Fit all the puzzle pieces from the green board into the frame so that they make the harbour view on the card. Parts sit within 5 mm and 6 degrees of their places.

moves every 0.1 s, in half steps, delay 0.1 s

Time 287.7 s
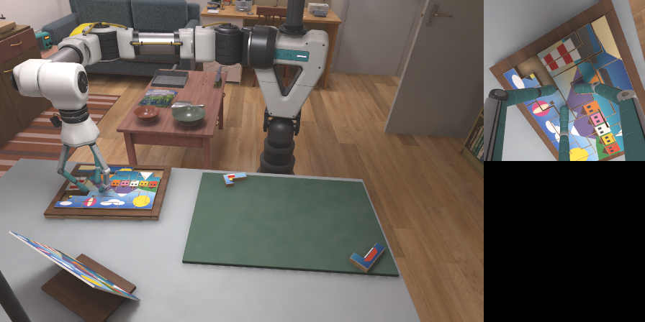C535 R408641424500600500585500553035t500476699i522512700m480511699e399572513

Rm499501501
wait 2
R504486503t500501500i496498499m503499499
R506476503t500502500i495498499m504498499
R518466505t500501500i498499500m501499500
R533462507500502500500t500502500i497499500m503498500
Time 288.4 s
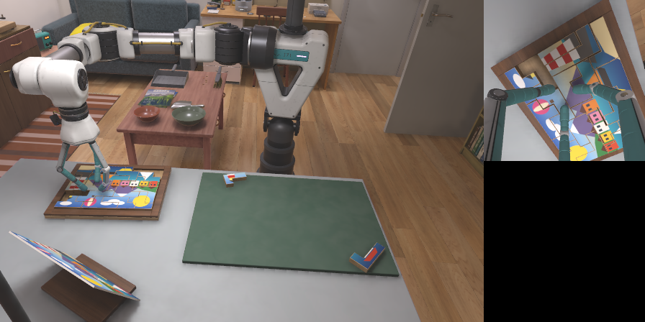C535 R409638425500600500585500553031t500477699i518511699m481511699e399572513

R561468513t500500501i502501500m499501500
R588474519i502501500m499501500
R621482526500502500500t500499500
R647488532500504500500e501490490
R664494537
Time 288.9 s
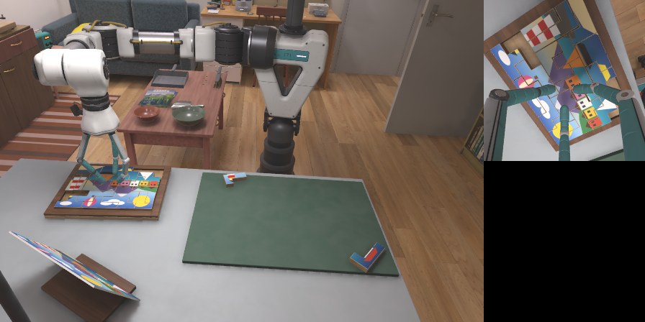C535 R427634428499600500585501552033t500477700i520511699m481511699e399571512

R672496538500504498500
R674498540
R674498540500504498500
R674500540
R672500538500504498500e532490410
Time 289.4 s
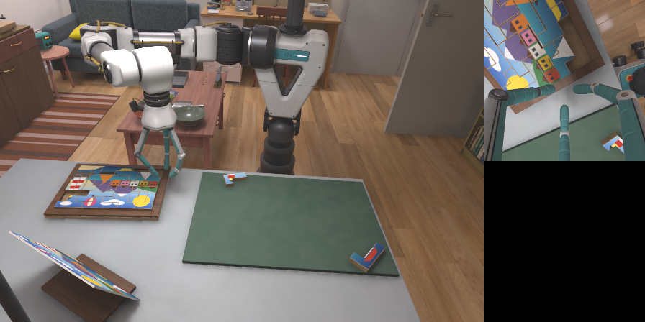C535 R461634435499600500587501550033t500477700i520511699m481511699e402569501

R666504537e541486401
R658504536502504498500
R639508533
R615512527
R582520520500502498500
